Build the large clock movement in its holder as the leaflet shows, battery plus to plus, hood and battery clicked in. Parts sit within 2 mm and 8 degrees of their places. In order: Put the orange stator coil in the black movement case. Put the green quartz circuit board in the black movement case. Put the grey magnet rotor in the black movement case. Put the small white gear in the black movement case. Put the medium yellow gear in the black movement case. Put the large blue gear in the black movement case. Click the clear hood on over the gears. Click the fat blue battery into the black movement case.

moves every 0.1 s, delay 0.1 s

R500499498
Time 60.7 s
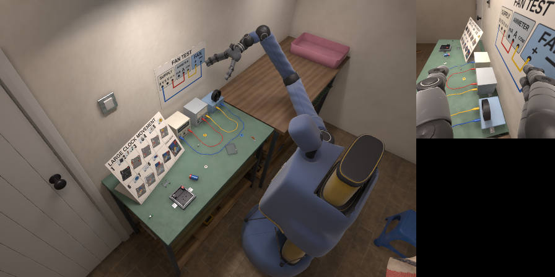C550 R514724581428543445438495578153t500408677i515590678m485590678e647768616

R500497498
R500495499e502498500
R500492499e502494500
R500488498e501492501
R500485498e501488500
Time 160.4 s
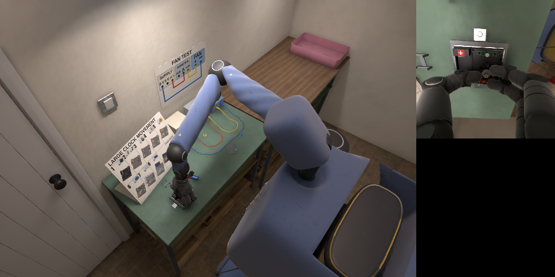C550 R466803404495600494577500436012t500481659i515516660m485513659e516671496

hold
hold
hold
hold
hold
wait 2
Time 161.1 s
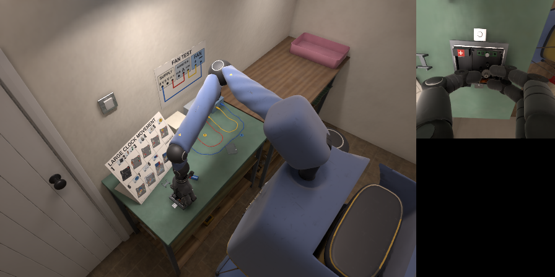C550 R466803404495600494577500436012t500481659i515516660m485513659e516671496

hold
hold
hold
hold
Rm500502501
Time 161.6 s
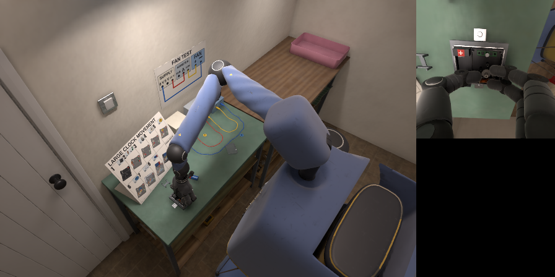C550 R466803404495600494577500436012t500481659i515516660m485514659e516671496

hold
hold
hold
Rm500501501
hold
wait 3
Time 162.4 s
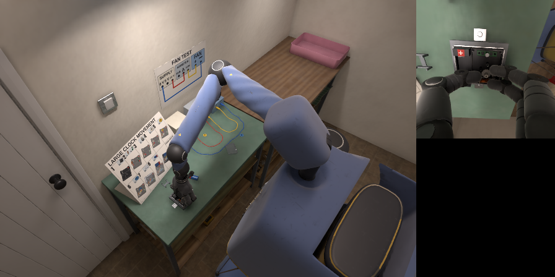C550 R466803404495600494577500436012t500481659i515516660m485514660e516671496

hold
R500496499
R500490499m500500501
R500482499500500501500t500501500m500502500
R501475501501500502500
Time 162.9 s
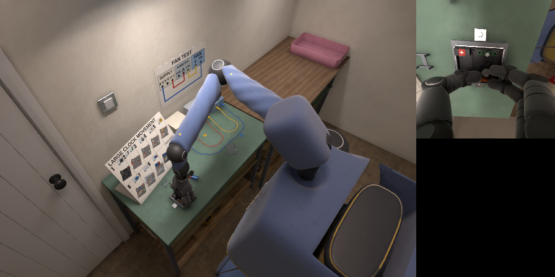C550 R466800404495600494577500436012t500481659i515516660m485515660e516669497

R503469506502502505500
R505468512503504509500t500497500i500504500m500505500
R507470520504505512500t500492500i500508500m500508500e531478518
R508474528505506513500t500493500e536482520
R510478535505507513500m500505500e542487522
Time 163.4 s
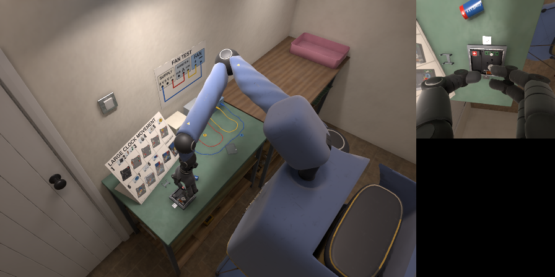C550 R467786410482598498572512432019t500479659i515519660m485520660e525659502

R511483540506507513500e544491522
R511487543507507513500
R512491544508508513500
R512495545509508513500
R512498545510508513500e541512517
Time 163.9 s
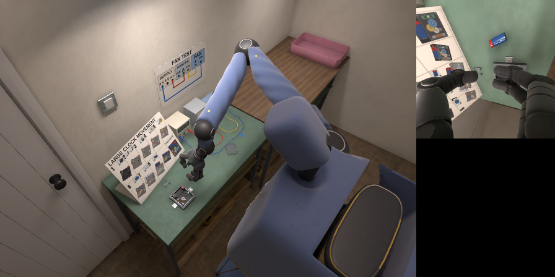C550 R473777436457589515554539426028t500474659i515524660m485524660e552656515

R512500544509508512500e539514515
R512500544509508510500e541516514
R511500544507508507500e547515513
R511500545504508503500e548510512
R510499546501507498500e549501509
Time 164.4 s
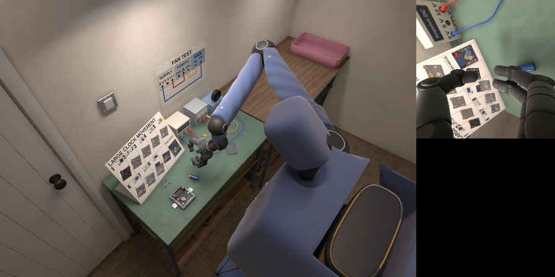C550 R478777460446578532537556426028t500474659i515524660m485524660e570661521

R509498546498507494500e547494506
R509498546494507491500e544492504
R509499546491507489500e538491502
R509502546490507488500
R509506546489507488500
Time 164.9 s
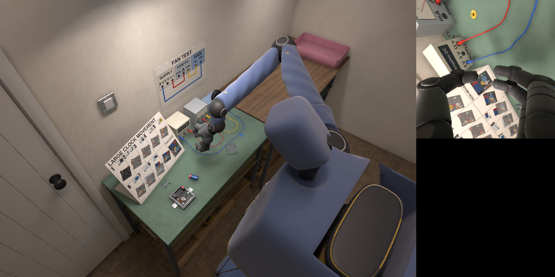C550 R484778488462587532533545417028t500474659i515524660m485524660e595657524

R509511547489507488500
R509516546489507488500
R508522540488507489500e497508501
R507526535488507489500e489509501
R505530528489506489500e481514501
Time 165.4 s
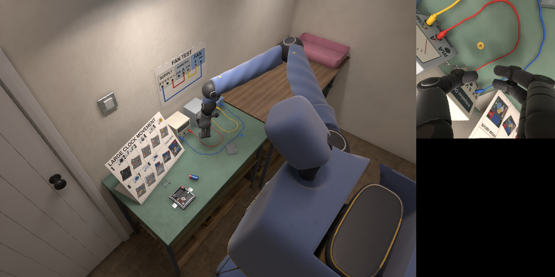C550 R489788512486598514528518406028t500474659i515524660m485524660e596660524

R503532521490505491500e476518500
R503528514493503493500
R502523508496502496500
R501515503498501498500
R501509499
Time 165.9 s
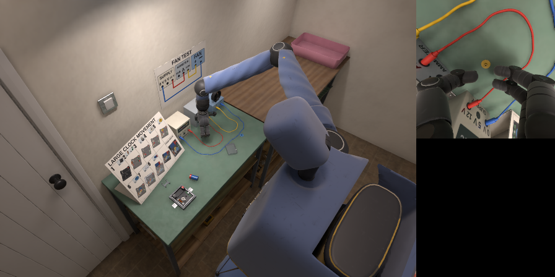C550 R491804522500600500523500403028t500474659i515524660m485524660e588667524

R500502499
hold
hold
hold
R503500499
R505502499501500500500
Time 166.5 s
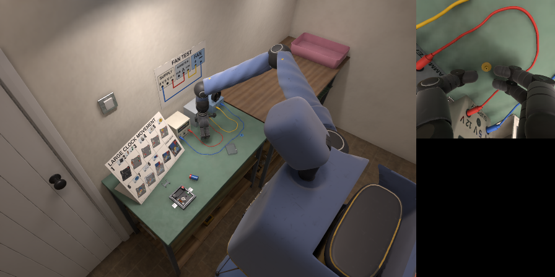C550 R491805522500600500523500403028t500474659i515524660m485524660e588668524

R506504499
R505505499
R503505499
R501505499
R500505499
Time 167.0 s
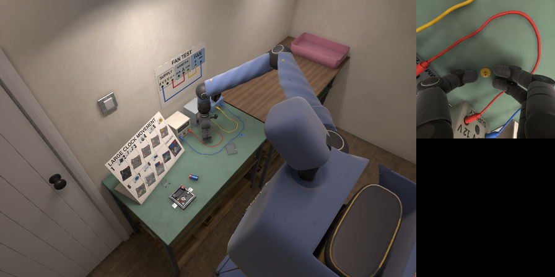C550 R493808522500600500523500403028t500474659i515524660m485524660e589670524

R500505499
hold
R500502499
hold
hold
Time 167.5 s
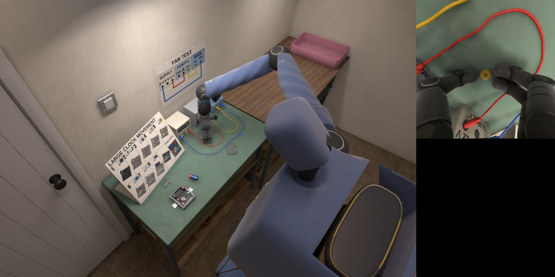C550 R493810522500600500523500403028t500474658i515524660m485524659e589671524

Rt500506500i500496500m500496500
hold
Ri500496501m500496501
Ri500496501m500496501
R501501498t500502501i500496501m500496501
Ri500496501m500496501
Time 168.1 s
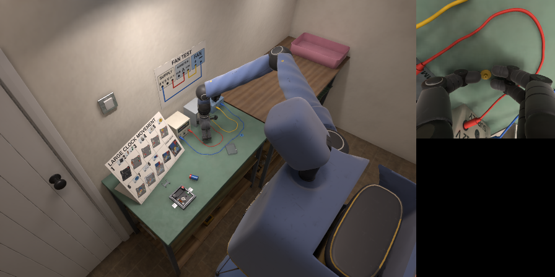C550 R493810522500600500523500403016t500480658i515519660m485519660e588671524

Rt500503500i500496500m500496500
Rt500503500i500495500m500496500
Rt500503500m500496500
Rt500499500i500500501m500500501
Rt500501498i500499499m500499499
Rt500501499
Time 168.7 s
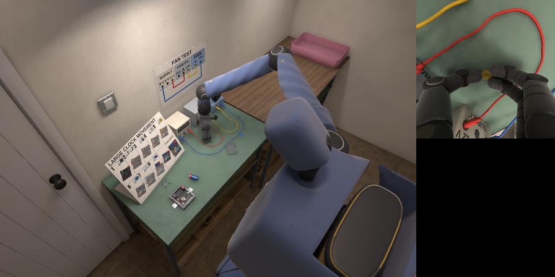C550 R493810522500600500523500403012t500482658i515515660m485516660e589671524

Rt500503499i500498499
Rt500502500i500498500m500498500
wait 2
R501499499
R501496499
R500493499
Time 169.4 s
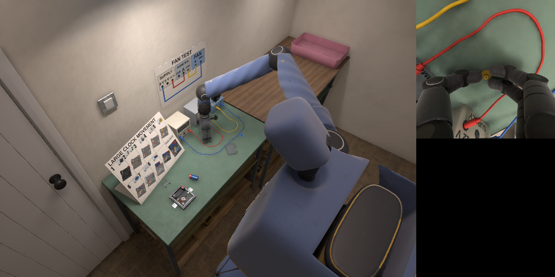C550 R493810522500600500523500403011t500482658i515515660m485516660e589671524

R500491498
R500490498
R500489499e500494500
R500489499
R500491499
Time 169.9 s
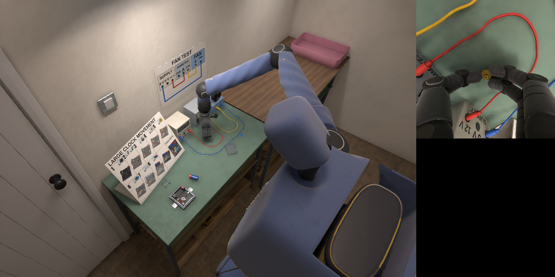C550 R493805522500600500523500403011t500482659i515515660m485515660e590667524

R501495498
hold
R500498499
hold
hold
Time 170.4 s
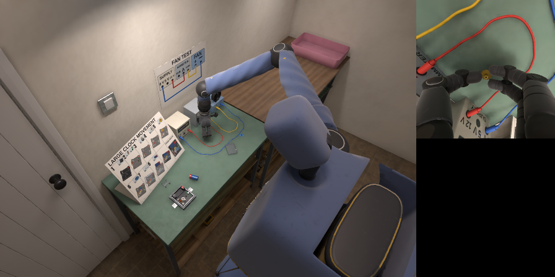C550 R493804522500600500523500403011t500482659i515515660m485515660e590667524

hold
R500497497
R499496495
R497493489
R496490482
R494488474501500499500
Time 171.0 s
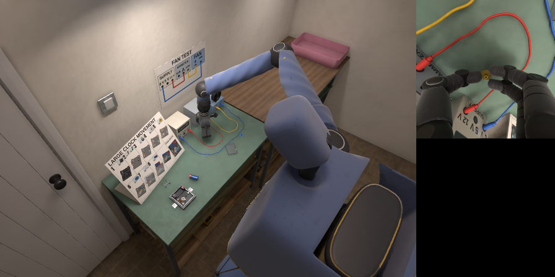C550 R492802518500600500523500403011t500482659i515515660m485515660e589666524

R491487466
R488488458e483494498
R488490452501500500500
R488491450501500499500
R487493449
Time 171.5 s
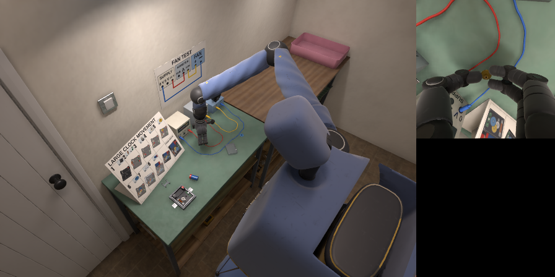C550 R487796495501600503523502403011t500482659i515515660m485515660e579663523

R487495449500500499500e468500494
R487496449e467499493
R487496449
R487498448500500499500
R487499449501500499500
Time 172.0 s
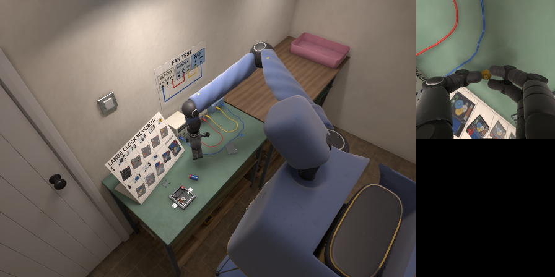C550 R481795471502600503523503403011t500482659i515515660m485515660e565663520

R487499449e461503487
R488499449e461502485
R488499449500500499500
R487499449
R487500449e455495475
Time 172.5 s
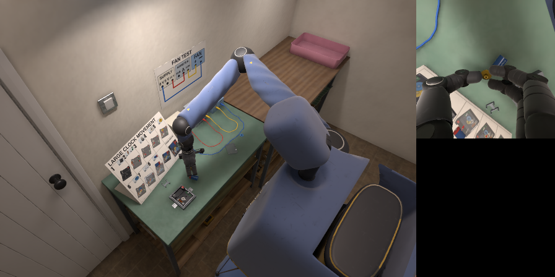C550 R474795443503600505523504403011t500482659i515515660m485515660e541664511

R487501450501500500500e451484470
R488501451e456492472
R489502456e464504475
R491504463500500499500
R493504470
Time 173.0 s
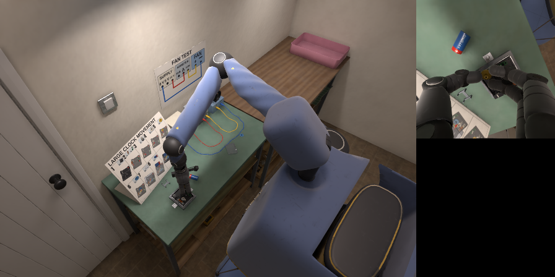C550 R467797416504600506523505403011t500482659i515515660m485515660e513662493

R494504475
R496504483
R497502490
R499501495
hold
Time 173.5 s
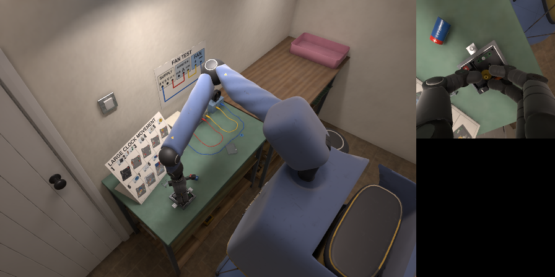C550 R465799408504600506523505403011t500482659i515515660m485515660e507665489

hold
hold
R500502498
R499504498501500500500
R499504498
